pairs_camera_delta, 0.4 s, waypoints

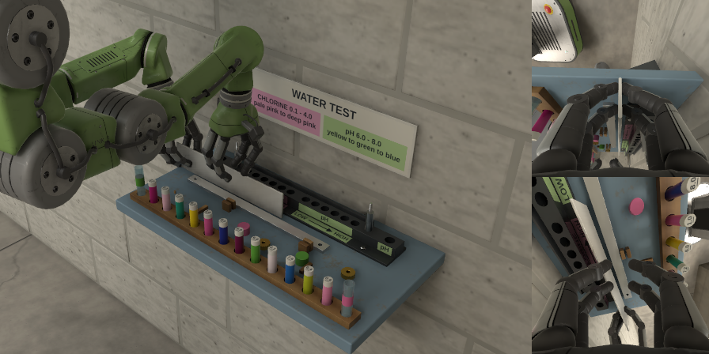R -69 -18 1291, -8 83 56, -82 27 -51, 23, tips 19 -19 146, 18 19 147, -18 19 147, -18 -19 146. L -178 -38 1439, 28 91 29, 66 -40 63, 0, tips 18 6 146, 18 -8 146, -18 -7 146, -18 6 146. Base. Camera 770, 1 -84 -54

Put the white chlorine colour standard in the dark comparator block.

R: position x=+50 y=+62 z=-102 rotation rx=+5.5 ry=+23.0 rz=+15.7 thumb thumb_x=+0 thumb_y=+1 thumb_z=+0 index index_x=+0 index_y=-1 index_z=+0 middle middle_x=+0 middle_y=+0 middle_z=+0 ring ring_x=+0 ring_y=-1 ring_z=+0 | L: position x=+0 y=+0 z=+0 rotation rx=+0.0 ry=+0.0 rz=-0.1 thumb thumb_x=+0 thumb_y=-19 thumb_z=-11 index index_x=+0 index_y=+27 index_z=-16 middle middle_x=+0 middle_y=+27 middle_z=-16 ring ring_x=+0 ring_y=-27 ring_z=-16 | base forward=+0 left=+0 turn_left=+0.0
